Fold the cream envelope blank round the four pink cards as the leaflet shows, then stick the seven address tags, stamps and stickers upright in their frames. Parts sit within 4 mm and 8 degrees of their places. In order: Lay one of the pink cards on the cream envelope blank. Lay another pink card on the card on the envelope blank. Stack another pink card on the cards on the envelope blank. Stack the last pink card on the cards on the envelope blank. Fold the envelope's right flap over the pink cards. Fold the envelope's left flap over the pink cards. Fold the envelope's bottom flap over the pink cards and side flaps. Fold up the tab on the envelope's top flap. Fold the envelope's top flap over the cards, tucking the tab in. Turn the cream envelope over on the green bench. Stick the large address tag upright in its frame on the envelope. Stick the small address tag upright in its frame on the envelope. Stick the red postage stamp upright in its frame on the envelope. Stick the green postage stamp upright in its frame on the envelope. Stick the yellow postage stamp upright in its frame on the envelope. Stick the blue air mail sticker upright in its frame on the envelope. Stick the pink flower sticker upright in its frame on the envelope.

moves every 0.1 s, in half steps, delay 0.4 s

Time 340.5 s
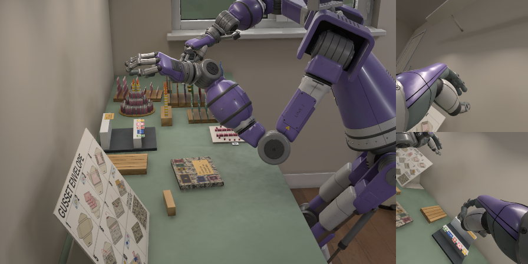C522 R491618684471594483419466452000t533578594i528610621m505540564r490538559e578567755 L454591580403522494509561579023t515472624i524434625m507434625r490459566e553648579

L543520422554458496500e462474503
L543518422554458496500e459470511
L542516424554460496500e454466520
L542516421554458496500e449460523
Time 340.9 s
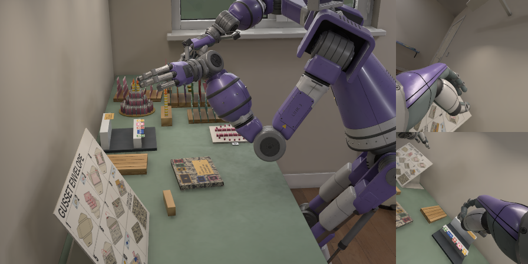C522 R491618684471594483419466452000t533578594i528610621m505540564r490538559e578567755 L462594565407528477486532594023t515472624i524434625m507434625r490459566e550647584

Re500496500 L543516419554458496500e447452522
L543514419552460498500
R500500500 L543514419552460498500
L542514416552458498500e441426497
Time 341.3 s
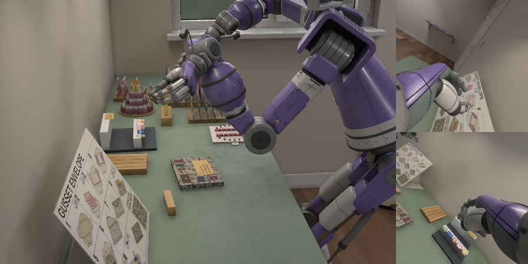C522 R491618684471594483419466452000t533578594i528610621m505540564r490538559e578567755 L473599546418543463455491589023t515472624i524434625m507434625r490459566e542642586

L541514418551458499500e443418499
L539516424551460499500e448412492
L530520439548462504500e459418488
L518528461543464510500e471432492
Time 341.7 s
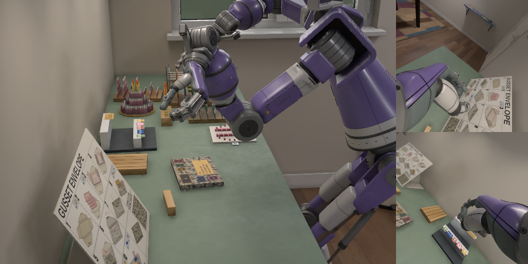C522 R491618684471594483419466452000t533578594i528610621m505540564r490538559e578566755 L482602528430559460432462563023t515472624i524434625m507434625r490459566e531631588

L503536487535464517500e484456505
L489542511528464522500
L473550537523466528500
L464556556520466533500
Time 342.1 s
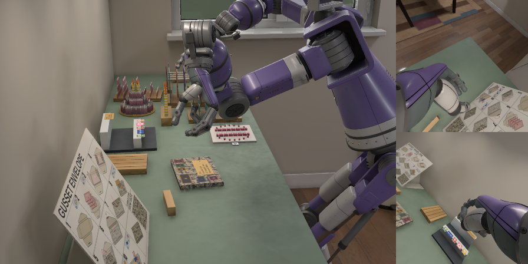C522 R491618684471594483419466452000t533578594i528610621m505540564r490538559e578566755 L490607514439571466421444524023t515472624i524434625m507434625r490459566e520613587

L461556566516466535500
L462554564514468534500e517528572
L468542551512476527500e520536546
L481524531508486516500e518534519
